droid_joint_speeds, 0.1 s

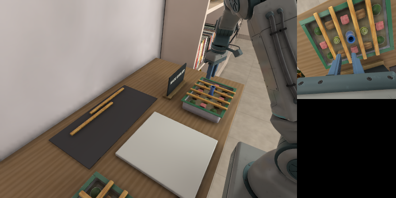R joints 11 35 -56 104 34 59 -62, 356 -388 136, 0 0 -100, 33 94 0, 24. Torso joints 544. Base. Camera 278 387 537, 37 -70 -62, -87 -49 4

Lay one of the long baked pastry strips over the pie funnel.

[-0.46, 0.11, -0.11, -0.22, 0.05, 0.19, 1.09, 0.78, 0.000, 0.000, 0.000, 0.00]
